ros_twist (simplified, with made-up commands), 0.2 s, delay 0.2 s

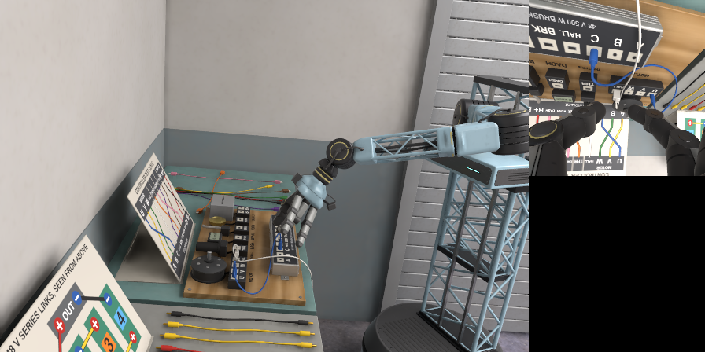R 878 118 984, 59 -11 -80, 24 97 5, 29, tips 0 -27 176, 30 122 159, 0 25 178, -30 125 157. Base. Camera 1528 1372 1612, -40 -86 -32, -92 39 8

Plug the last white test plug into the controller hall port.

twist: {linear: {x: -0.277, y: 0.013, z: -0.034}, angular: {x: -0.02, y: 0.33, z: 0.53}}
gripper: {position: 0.029}
thumb: {thumb_x: 0.000, thumb_y: 0.000, thumb_z: 0.000}
index: {index_x: 0.000, index_y: 0.000, index_z: 0.000}
middle: {middle_x: 0.000, middle_y: 0.000, middle_z: 0.000}
ring: {ring_x: 0.000, ring_y: 0.000, ring_z: 0.000}
cmd_vel: {linear: {x: 0.000, y: 0.000}, angular: {z: 0.00}}
